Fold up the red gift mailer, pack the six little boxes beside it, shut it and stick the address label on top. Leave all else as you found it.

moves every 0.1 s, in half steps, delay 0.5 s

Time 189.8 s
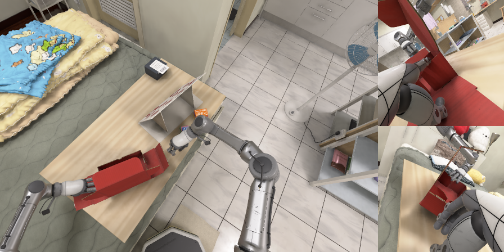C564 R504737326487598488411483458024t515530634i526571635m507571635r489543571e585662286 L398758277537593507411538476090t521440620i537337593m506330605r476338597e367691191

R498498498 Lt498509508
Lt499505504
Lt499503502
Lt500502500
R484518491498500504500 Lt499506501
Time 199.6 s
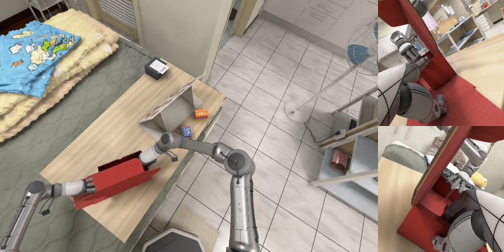C564 R465745307484598488411481459004t518543631i525563634m508563633r489547560e563666292 L397758277538592508411539476083t523432620i537337592m506330605r476337596e368692191

R496522496t501518493i498491497
Rt501518493
R496526496t501518493
R496532496t501518493
R496538496t501518494m499492497
R496542496t501518493 Li502505508
R498544496t501518493
R498544496t501518493i499494497
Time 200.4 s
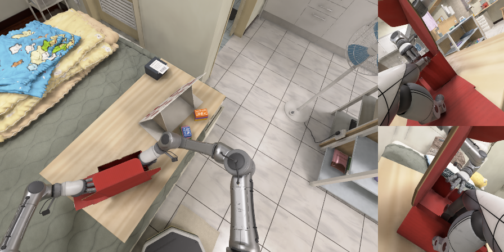C564 R464745307484598488411481459004t517542631i525563634m507563633r489547560e563666292 L397758277538592508411539476083t523432620i537337592m506330605r476337597e368692191

Rt501518494 Li502506509
Rt501517494m500494498
Rt501518493i499494498
Rt501518493
R500536496t501513496i500497499m499497499
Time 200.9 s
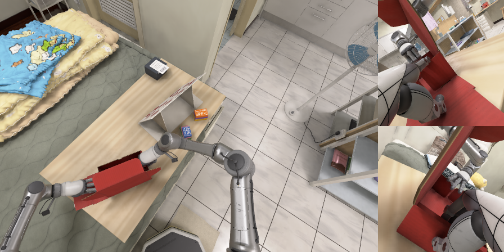C564 R464745307483598490411481458004t517541631i524561633m507561633r489547560e563667292 L397758276538592507411539476083t523432620i536336591m506330605r476338597e368692192

R500530496t500509498i500499500m499499500
R498524496t500506499i500501500m500501500
R498518496t500504499m500501500 Li501506509r499503504
R500516496t499502500i500502501m500502501
hold
Rt500504499
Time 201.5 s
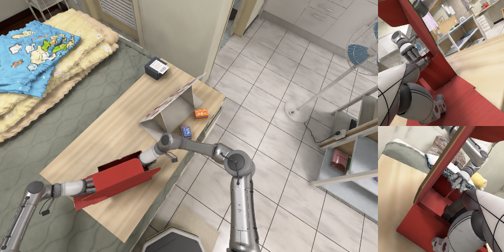C564 R464745307483598490411481458005t517540632i525561633m506561633r489547559e563667292 L397758277538592507411539476083t523432620i537336592m506330605r476338597e368692192

R500514498t500504499 Lr499502503
Rt500504499i500498500m500498500
Rr500499502
Rt500502500i500499500m500499500r500499503 Lr499503505
R500520498t500501500i500501500r500499504
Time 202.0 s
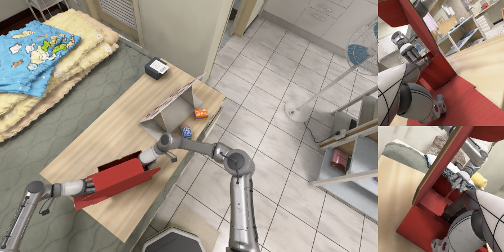C564 R464745307484598489411481459010t517538633i525564635m506564634r489547559e563666292 L397758277538592508411539476083t523432620i537337592m506330605r476338597e368692191

R500526498t499500500m500501500r500499505
R500534498r500499506 Li501505508r499504506
R500540496t500499500i501501500m500501500r500499507 Lr499504505
R502542496r500499507
Rr500499508 Li502505507
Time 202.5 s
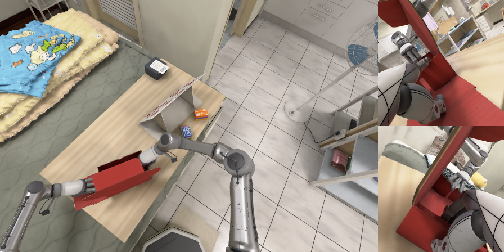C564 R464745307484598489411481459009t516538634i525563635m506563635r489546560e563666292 L397758277538592508411539476082t523432620i537337592m506330605r476337596e368692191

Rt500502500i500499500m500499500 Li503505507r496502502
Rt500504499m500498499r500500506
Rt500504499i499498500r500500505 Li504505506r494502501
Rr500501504
Rt500501500i500499500m500499500 Li505505506
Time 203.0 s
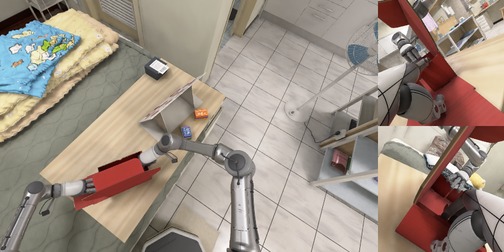C564 R464746307482598491411480459013t516536634i526565635m506565635r489544561e564668291 L398758276538592508411539477082t523432620i535337593m506330605r478338599e368692191

Rr500500505 Li505504505
R502540496r500499506 Li502504507
Rt500501500 Li501505508
Rr500499507 Lr496501501
Li500506510
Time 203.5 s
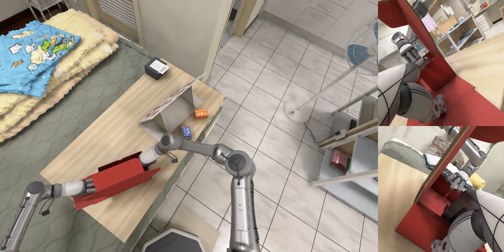C564 R464746307481598491411480459011t516537634i525564635m506564635r489545560e564668291 L398758276538592508411539477082t523432620i538338593m506330605r477338598e368692191

R504538496t500502500r500499507 Lr497501501
R504528496t500507498i499497499m500497499 Lr499502503
R504516494t501512496i499495498m500495498r500500504 Lr500503504
R502508494490500494500t501512496i499494498m500494497r500502501 Lr500504505
R502502494492500498500t501512496i499493498m500493497r500502499 Lr498504505
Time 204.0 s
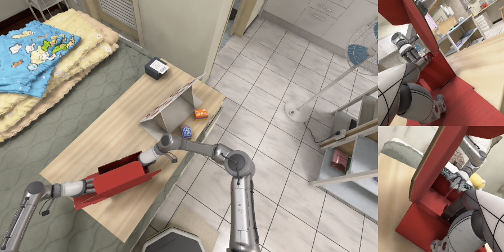C564 R463746307482598491411480459012t516536634i526564635m507564635r489544561e564668292 L397758276538592508411539477083t523432620i539336590m506330605r475337597e368692191

R502498496492500500500t501512496
R502498496t501512496r500501499
R500498496496500500500t501513496i500497499m500497499 Li500506510r499503504
Rt501513496
Rt501513496r500500499
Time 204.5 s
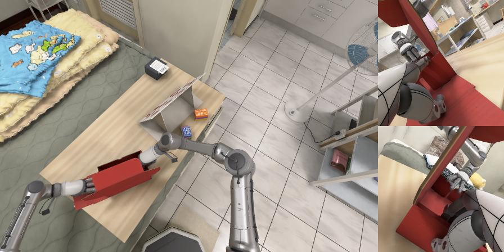C564 R464745307482598489411479459007t517539633i525562635m507563634r489546562e564667291 L397758277538592507411539477083t523432620i538336591m506330605r476337596e368692191

R500500498498500500500t501513496
Rt501513496
Rt501513496
Rt501511496
R500504498500500498500t501510496i499497499m499498499
R500510498t500509497i499498499
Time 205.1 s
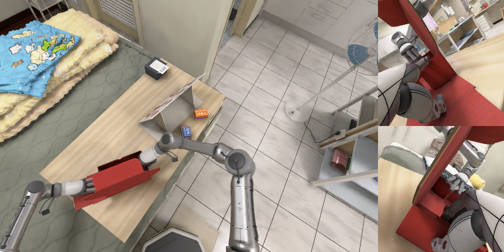C564 R464745307482597487411478460006t517540634i525561635m507561634r489547561e564667291 L397758277538592507411539476083t523432620i537336591m506330605r476338597e367692191

R498514498502500496500t500508498m500498500 Li500506510
R500520498t500508498i500499500m500499500 Lr500503504
R500526498500500496500t500508498
R500530498t500507498i500498500m500498499 Lr500502503
R500534498t500507498 Lr500501502
R502536498t500507498
Rt500507498 Lr500502503
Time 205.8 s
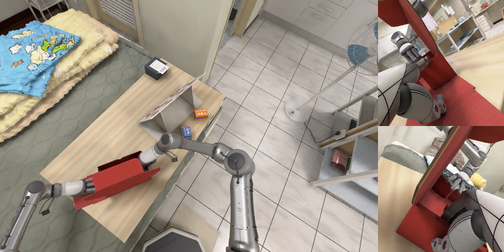C564 R464745307483598489411480459006t517539634i525561634m507561635r489547560e563667292 L397758277538592507411539476083t523432620i537336591m506330605r475338597e368692191

Rt500507498
Rt500507498
Rt500508498
Rt501509497i500498499m500498499
R502536496t501514495i499496498m499496498
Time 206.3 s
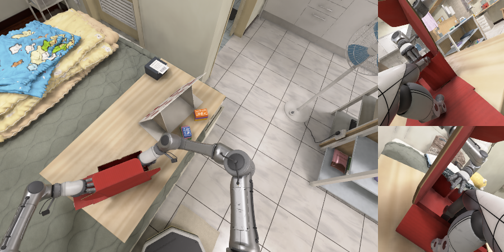C564 R464746307483598491411481458006t517538634i525561635m507561634r489547559e563667292 L397758276538592507411539476083t523432620i536336592m506330605r475338597e368692192

R502538496t501515495
Rt501515495
R504540498t501515496
Rt501515496
Rt501515496
Rt501515495
Rt501514495
Rt501514495
Rt501514495
Rt501511497m500497499r500500501
R502542496t500504499i500499500m500499500
Rt500499500i500501500m500501500
R504544498r500500501
R506546498i500502500m500502500r500500501
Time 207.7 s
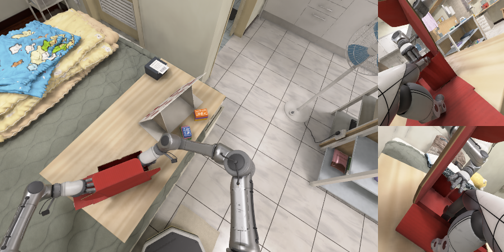C564 R464746307483598491411481458005t517538634i525560634m506560634r489547559e563667292 L397758276538592507411539476083t523432620i536336592m506330605r475338597e368692192

Rt500502499i500501500
hold
R508544498
Rt501504499 Lr499502503
hold
Rt501505499
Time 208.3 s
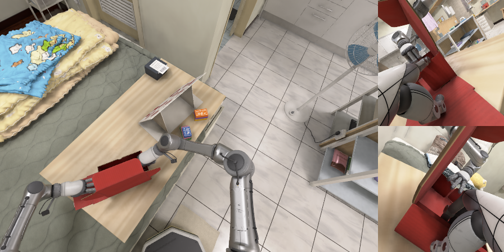C564 R463746307482598492411481458011t516534634i525562634m506562634r489546557e563667292 L397758276538592507411539476083t523432620i536336592m506330605r475338597e368692192

Rr500501503 Lr500503504
Rt501506499
Rt500502500i501502501m501501501r500498515
R508542498t500500501i501499501m501498501r500497515 Lr500501502
Rt500499500r500498514
R504540496i500496501m500496501
R504538496i500495500m499500500 Lr500504505
Rt501508499i499498499m499497499r500500508
R502536496490500492500t502517496i498494497m499494496r500501505
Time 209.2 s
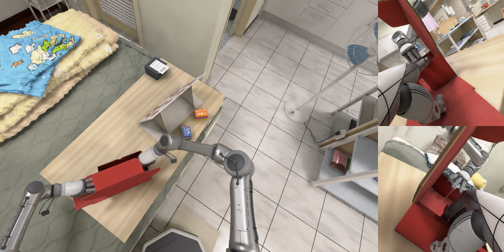C564 R463746307482598492411481458011t516535634i525563635m507562635r489545559e563667292 L397758276538592507411539476083t523432620i536337592m506330605r475338598e368692192

R502534496t503524492i497490495m500489494r500501502 Lr499501502
R502532496t502524490i498489495m500489494r499502500 Lr499500501
R502530496t503525490i498489495m499488494r499502499 Lr499502502
R502528496t503525490 Lr499505506
R504526496t503525490r501500500
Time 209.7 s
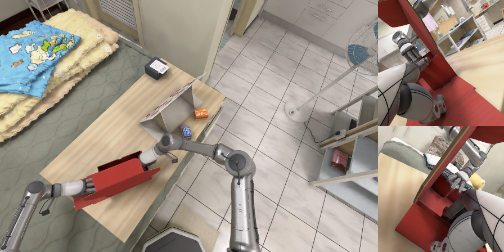C564 R464746307481598492411480459007t516537634i526561636m506561636r490543563e564668291 L397758276538592507411539476083t523432620i536337592m506330605r476339598e368692192

R504524496t503525490r500499500 Li501505507r499504505
Rt503525490
Rt503525490r500499500
Rt503525490
Rt503525490
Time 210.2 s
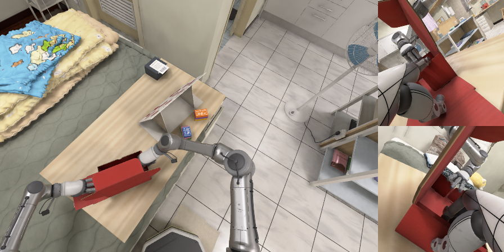C564 R463746307483598491411481459004t517538634i525559634m506558634r488547560e563667292 L397758277538592508411539477082t523432620i536337593m506330605r476338597e368692191

Rt503524490i498490496m500490495
R506524498t502523491i498491496m500491495
R508522498t502522492i498491497m500491496
Rt502521492i498492497
R510520498t502521493m500492496
Rt502521493
Rt502520493
R508522498t502520493
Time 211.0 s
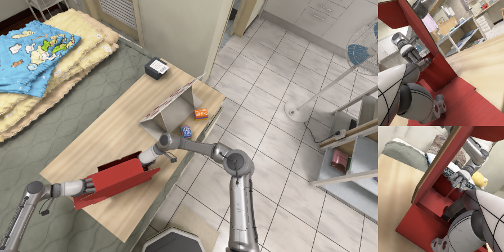C564 R463746307484598490411482458004t517538634i525559634m506558634r489547560e563666292 L397758277539592508411540477082t523432620i536338594m506330605r477338599e368692191

R508526498t502520493
R508532498t502520493
R510536498t502520493
Rt502520493
Rt502520493
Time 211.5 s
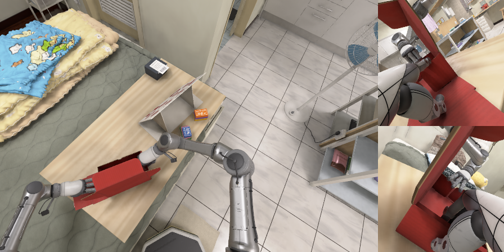C564 R464746307484598490411482458004t517538634i525559635m507559635r489547560e563666292 L397758277539592508411540477082t523432620i536338594m506330605r477338599e368692191

Rt502520493i499492497
Rt502520493
Rt502520493
R510536498t502520493
R510534498t502519493i498493497m499492496
R510528496t502517494m499493497 Li501502504r499501501
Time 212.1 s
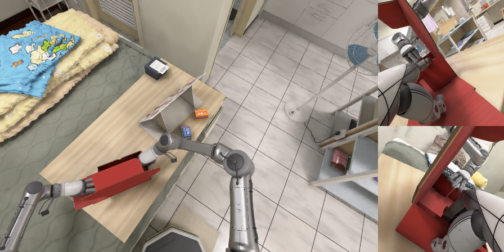C564 R463746307484598491411482458004t517538634i525559635m507559635r489547560e563667292 L397757276539592508411540477082t523432620i536338594m506330605r477339599e368692191

R508518496t501516495i499494498m499494497e494504502
R508512494t501515495
R506506494t501514495i499494498 Lr498502503
R506504494t501514496i499495498 L502516494
R504504496t501514496m500494498 L502514494i500502503r499501502
R504504496496502500500t501513496 L502512492
Rt501513496 L504512492
Rt501514495m500495497 Li502503505
Rt501514495
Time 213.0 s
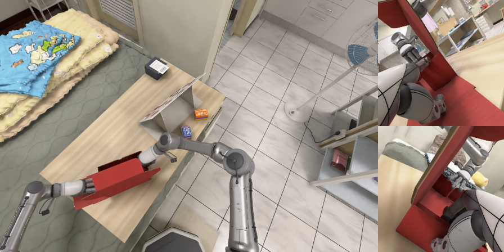C564 R464745307485598489411482459005t516538634i525559635m506559635r489547560e563665292 L397758277539592508411539477083t523432620i536336592m506330605r478337597e367692191

Rt501513495 Li502502503r500501502
Rt501513496
hold
hold
R504506496498502500500 L502512498492508500500
